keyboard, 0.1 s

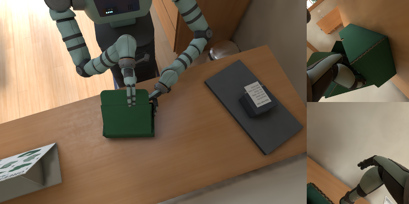R -103 720 284, 2 80 -60, 6 -60 -80, 81, tips 13 -11 103, 18 88 105, 3 89 106. L -40 895 267, 5 19 -98, 100 1 5, 14, tips 12 -26 105, 18 -53 105, 3 -53 105. Base. Camera 983, -3 94 34, 100 3 0

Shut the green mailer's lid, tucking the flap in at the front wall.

R> f1 w1 x10 L> s2 x10
